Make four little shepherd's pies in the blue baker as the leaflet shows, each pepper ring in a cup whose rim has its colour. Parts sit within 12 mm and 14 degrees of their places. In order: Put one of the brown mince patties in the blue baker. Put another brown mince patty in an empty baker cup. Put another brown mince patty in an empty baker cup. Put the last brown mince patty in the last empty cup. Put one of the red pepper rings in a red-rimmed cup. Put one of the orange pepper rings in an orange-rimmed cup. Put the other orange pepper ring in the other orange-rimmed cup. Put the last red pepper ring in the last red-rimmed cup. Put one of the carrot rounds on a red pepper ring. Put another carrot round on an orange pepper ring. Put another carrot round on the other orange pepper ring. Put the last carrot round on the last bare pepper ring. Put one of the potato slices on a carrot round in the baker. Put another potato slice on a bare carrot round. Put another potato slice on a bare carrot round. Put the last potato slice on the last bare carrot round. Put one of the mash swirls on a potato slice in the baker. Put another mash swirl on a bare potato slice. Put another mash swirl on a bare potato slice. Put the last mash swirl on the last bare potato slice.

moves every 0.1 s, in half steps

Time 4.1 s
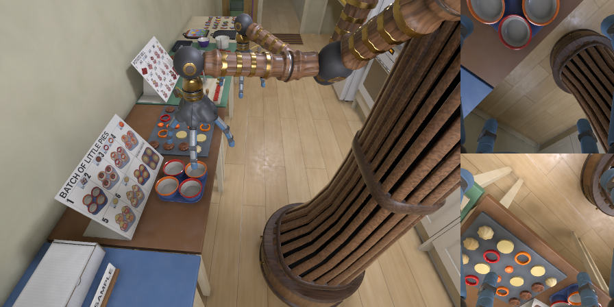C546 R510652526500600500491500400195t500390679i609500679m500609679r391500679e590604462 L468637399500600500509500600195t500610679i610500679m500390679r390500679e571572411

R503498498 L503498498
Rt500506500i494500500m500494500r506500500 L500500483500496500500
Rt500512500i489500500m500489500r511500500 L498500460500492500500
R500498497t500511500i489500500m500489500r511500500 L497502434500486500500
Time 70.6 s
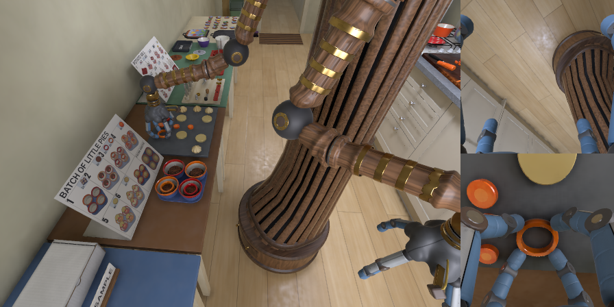C546 R402700488500600500429500430054t500463679i537500679m500537679r463500678e502598494 L603653298500600500400500491195t500610679i610500679m500390679r390500679e537596377

R502474500
R502452500
R505438495
R525440471
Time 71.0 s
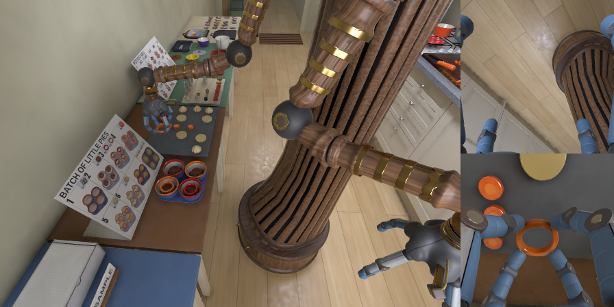C546 R403690486499600500429499430054t500464678i537500679m500537679r463500678e505599494 L603653298500600500400500491195t500610679i610500679m500390679r390500679e538596377

R546452442500498500500
R561474423500488500500
R565492414500478498500
R569502412500474498500
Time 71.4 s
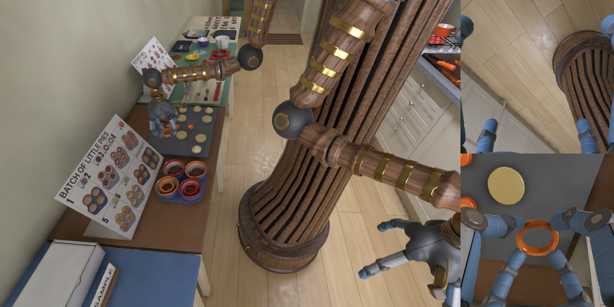C546 R416685469500600500437500422053t500464678i536500679m500537679r463500678e516602492 L604653298500600500400500491195t500610679i610500679m500390679r390500679e537596377

R567502414500474500500
R567502414500474500500
R567502414498472498500
R570502416498472498500
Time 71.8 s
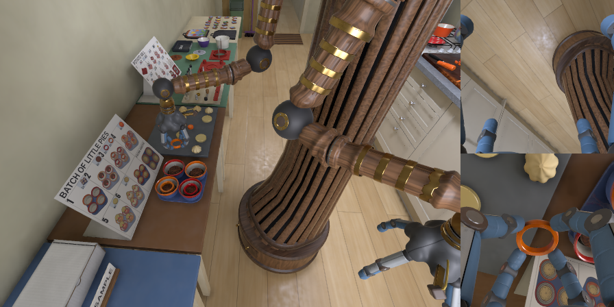C546 R431685450500600500455500411053t500464678i536500679m500537679r463500678e526604491 L604653298500600500400500491195t500610679i610500679m500390679r390500679e537596377

R568500416498474498500
R567500414500474498500
R565500414500474500500
R562500421498474500500
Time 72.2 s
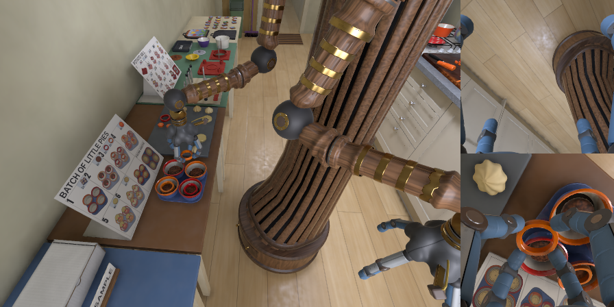C546 R445686430500600501473500404053t500464678i536500679m500537679r463500678e530604490 L604653298500600500400500491195t500610679i610500679m500390679r390500679e537596377

R558500428498474498500
R547500444498478498500
R533500461498482500500
R519500480
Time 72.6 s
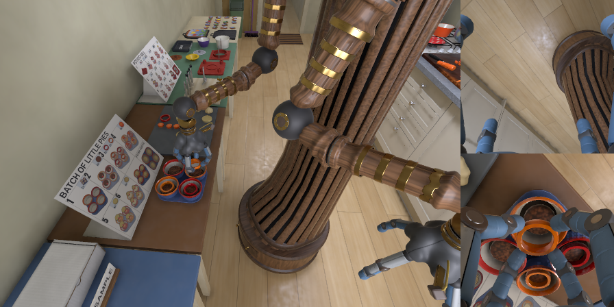C546 R454686419499600500489500401053t500464678i536500679m500537679r463500678e531604489 L604653298500600500400500491195t500610679i610500679m500390679r390500679e537596377

hold
R500498502500500498500
hold
Ri494499498m501494498
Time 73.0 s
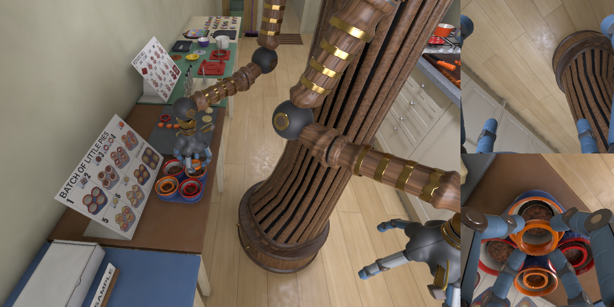C546 R454686418500600500489500401053t500464678i536500679m500537679r463500678e531604488 L604653298500600500400500491195t500610679i610500679m500390679r390500679e537596377

R501502504
R499520504
R497536507
R497532505
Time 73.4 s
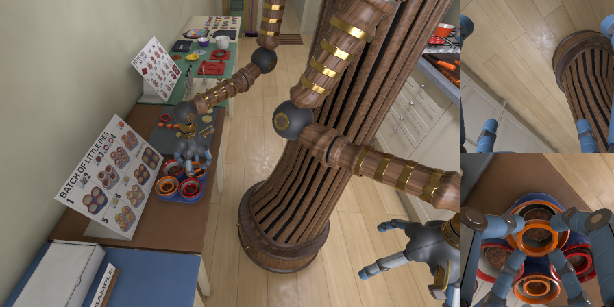C546 R454691419501600500489500401053t500464678i536500679m500537679r463500678e530604488 L604653298500600500400500491195t500610679i610500679m500390679r390500679e537596377

R501520504
R502510502
hold
hold
R501496504t500503499i495500498m500496498r504500498
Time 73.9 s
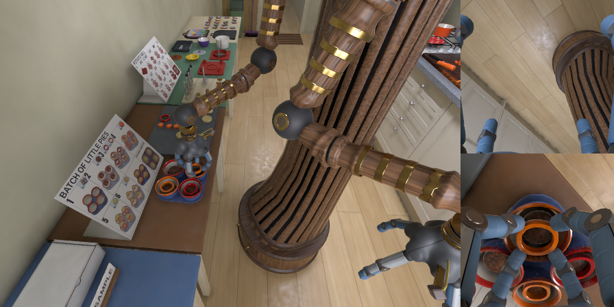C546 R454693419500600500489500401053t500464678i536500679m500537679r463500678e530604488 L604653298500600500400500491195t500610679i610500679m500390679r390500679e537596377

Rt500501500i498500500m500498500r501500500
R500494502t500499500i501500500m500501500r499500500
R500490502t500499500m500501500r499500500
R500486502t500498500i502500500m500502500r498500500
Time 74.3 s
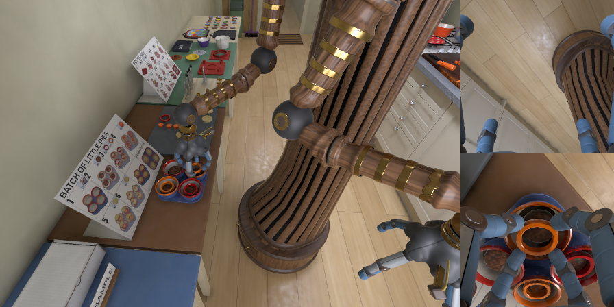C546 R454692419500600500489500401056t500462679i538500679m500538679r462500678e530604488 L604653298500600500400500491195t500610679i610500679m500390679r390500679e537596377

R501482504t500498500i503500500m500502500r498500500
R496474513t500494500i506500500m500506500r494500500
R487470527t500494500i507500500m500506500r494500500
R473478552500508500500t500495500m500505500
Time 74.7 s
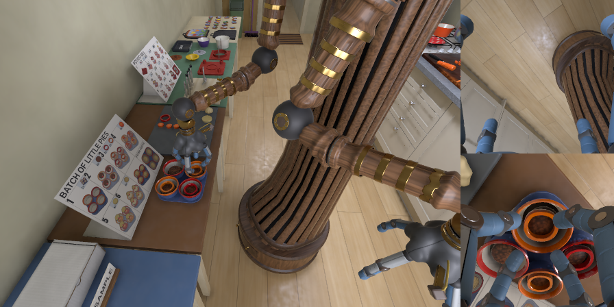C546 R452687422500600500489500401066t500457679i543500679m500543679r457500678e531604489 L604653298500600500400500491195t500610679i610500679m500390679r390500679e537596377

R463492574500514500500m500503500
R457500585500516500500
R454500590500516500500t500499500r499500500
R452498592500516500500
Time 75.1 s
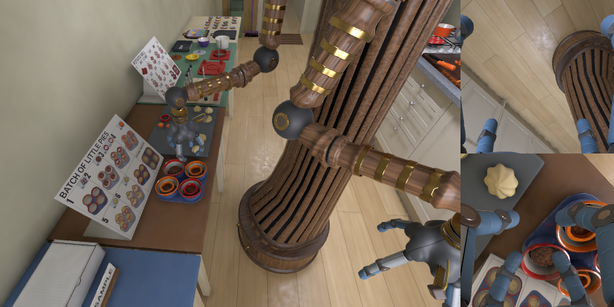C546 R443686439500600499477500403071t500455679i546500679m500545679r455500679e533605491 L604653298500600500400500491195t500610679i610500679m500390679r390500679e537596377

R452498592500518500500
R452498590502518502500
R452500590502516502500
R452500590500516500500
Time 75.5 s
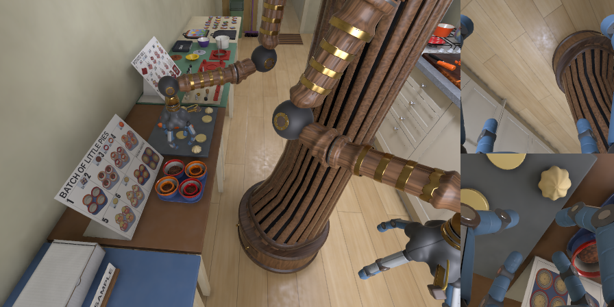C546 R432686459500600499465500406072t500454679i546500679m500546679r454500679e530604493 L604653298500600500400500491195t500610679i610500679m500390679r390500679e537596377

R454498590500516500500
R454498592502516502500
R452498592502518502500
R454500590500518500500
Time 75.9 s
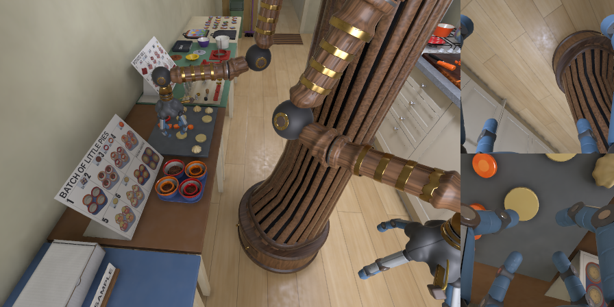C546 R421686479500600499453500412072t500454679i546500679m500546679r454500679e524604494 L604653298500600500400500491195t500610679i610500679m500390679r390500679e537596377

R452498590500516500500
R454498590502516502500
R454498590502516502500
R452502590502516502500
